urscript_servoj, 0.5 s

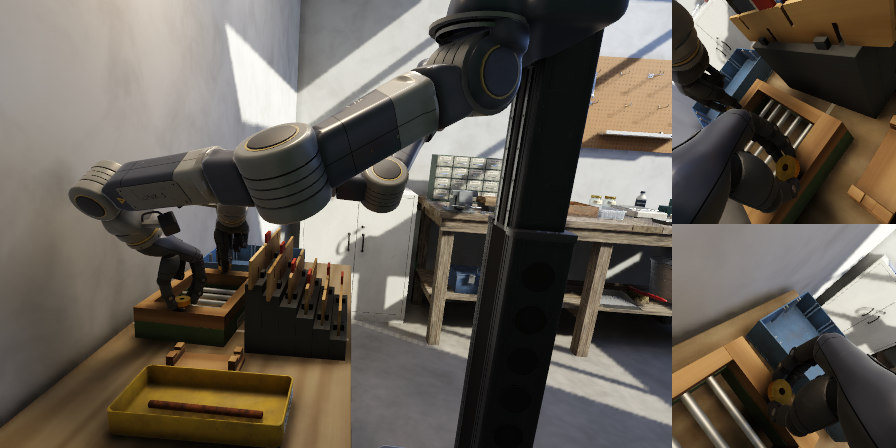R joints -61 56 66 52 -87 -82 87, 537 -23 80, 0 0 -100, 38 -92 0, 21, tips 15 29 124, 24 65 126, 6 65 125, -10 42 56, -22 42 51. L joints 29 64 -77 42 100 -87 -105, 534 177 79, 0 0 -100, 38 92 -1, 22, tips 14 -28 124, 24 -64 125, 6 -65 125, -10 -43 56, -22 -42 51. Torso joints 655. Base. Camera 209 765 369, 9 -97 -21, -99 -10 7
servoj([-1.0644, 0.9762, 1.1525, 0.9005, -1.5124, -1.4242, 1.5156]) # right
rq_move(199) # right
set_thumb([0.015, 0.029, 0.124]) # right
set_index([0.024, 0.065, 0.126]) # right
set_middle([0.006, 0.065, 0.125]) # right
set_ring([-0.010, 0.042, 0.056]) # right
set_little([-0.022, 0.042, 0.051]) # right
servoj([0.5128, 1.1102, -1.3490, 0.7371, 1.7390, -1.5141, -1.8268]) # left
rq_move(198) # left
set_thumb([0.014, -0.028, 0.124]) # left
set_index([0.024, -0.064, 0.125]) # left
set_middle([0.006, -0.065, 0.125]) # left
set_ring([-0.010, -0.043, 0.056]) # left
set_little([-0.022, -0.042, 0.051]) # left
set_torso([0.655])
set_base([0.000, 0.000, 0.0000])

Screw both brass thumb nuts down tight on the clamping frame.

servoj([-1.1265, 0.9244, 1.1589, 1.0212, -1.4430, -1.3405, 1.3343]) # right
rq_move(198) # right
set_thumb([0.015, 0.027, 0.124]) # right
set_index([0.024, 0.066, 0.126]) # right
set_middle([0.006, 0.066, 0.125]) # right
set_ring([-0.010, 0.041, 0.056]) # right
servoj([0.5827, 1.0788, -1.3425, 0.8330, 1.7065, -1.4319, -1.6707]) # left
rq_move(197) # left
set_thumb([0.014, -0.027, 0.124]) # left
set_index([0.024, -0.066, 0.125]) # left
set_middle([0.006, -0.066, 0.125]) # left
set_little([-0.021, -0.042, 0.051]) # left
